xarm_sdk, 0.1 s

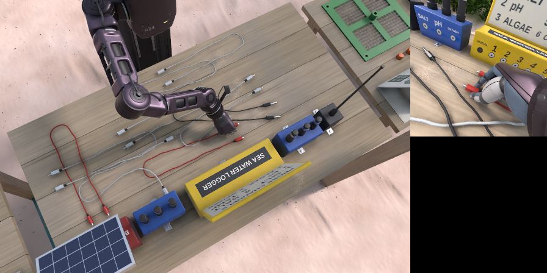R 514 100 13, 1 38 -92, 100 -2 0, 3, tips 13 27 105, 13 50 106, 6 36 62, -9 34 55, -18 33 50. Base. Camera 815 -268 1231, -25 20 -95, 49 87 6
arm.set_servo_cartesian([513.9, 100.3, 12.9, 179.8, -22.4, 88.8])
arm.set_gripper_position(36)
arm.move_thumb(13.2, 27.3, 105.0)
arm.move_index(13.1, 50.4, 105.6)
arm.move_middle(5.5, 36.3, 62.0)
arm.move_ring(-8.5, 33.7, 55.4)
arm.move_little(-18.1, 32.6, 50.2)
base.move(0.0, 0.0, 0.0)

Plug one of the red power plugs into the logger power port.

arm.set_servo_cartesian([514.4, 100.1, 11.7, 179.8, -22.3, 88.9])
arm.set_gripper_position(0)
arm.move_thumb(15.2, 50.9, 95.0)
arm.move_index(17.1, 29.2, 95.6)
arm.move_middle(5.5, 36.2, 59.0)
arm.move_ring(-8.5, 33.7, 53.5)
arm.move_little(-17.6, 33.0, 48.2)
base.move(0.2, 0.1, 0.0)
